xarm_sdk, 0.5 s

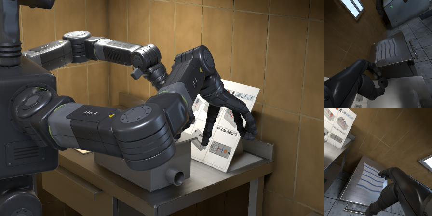R 428 -335 274, 0 0 -100, 100 0 0, 96, tips 15 -12 123, 21 106 124, 4 106 125, -13 107 122, -28 104 102. L 472 -25 203, 0 0 -100, -59 81 0, 31, tips 14 -23 124, 24 -69 125, 7 -69 125, -10 -43 56, -22 -42 51. Base. Camera -317 -1337 723, 47 83 -29, 87 -49 1
right.set_servo_cartesian([427.9, -334.5, 273.6, -179.8, 0.0, 90.0])
right.set_gripper_position(850)
right.move_thumb(15.0, -12.0, 123.1)
right.move_index(21.1, 105.6, 124.2)
right.move_middle(4.0, 106.3, 125.3)
right.move_ring(-12.5, 106.7, 121.6)
right.move_little(-28.1, 104.4, 102.2)
left.set_servo_cartesian([471.7, -24.5, 202.8, -179.9, 0.0, -143.8])
left.set_gripper_position(274)
left.move_thumb(14.3, -22.9, 124.3)
left.move_index(23.7, -68.8, 125.3)
left.move_middle(6.6, -68.9, 125.2)
left.move_ring(-10.3, -43.0, 56.0)
left.move_little(-22.0, -42.0, 50.9)
base.move(0.0, 0.0, 0.0)

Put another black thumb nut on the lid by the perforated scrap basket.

right.set_servo_cartesian([428.2, -334.6, 273.4, -179.8, 0.0, 90.0])
right.move_thumb(14.9, -12.0, 123.1)
left.set_servo_cartesian([471.9, -24.3, 248.5, -180.0, 0.0, -143.8])
left.set_gripper_position(367)
left.move_thumb(14.4, -19.0, 124.4)
left.move_index(23.7, -75.0, 125.3)
left.move_middle(6.6, -75.5, 125.1)
left.move_ring(-10.2, -41.0, 63.8)
left.move_little(-21.3, -39.7, 57.8)
base.move(0.1, -0.1, 0.0)
